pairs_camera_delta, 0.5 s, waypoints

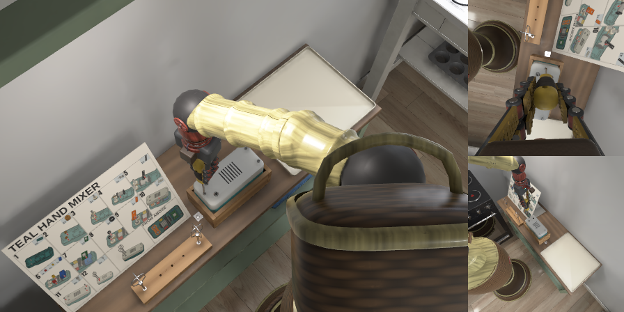R -78 30 1233, -1 42 91, -83 -50 22, 31. Base. Camera 1439, -1 -41 -91

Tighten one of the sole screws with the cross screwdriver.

position x=+2 y=+3 z=+2 rotation rx=+0.0 ry=+28.1 rz=+63.8 grip=-9 | base forward=+0 left=+0 turn_left=+0.0
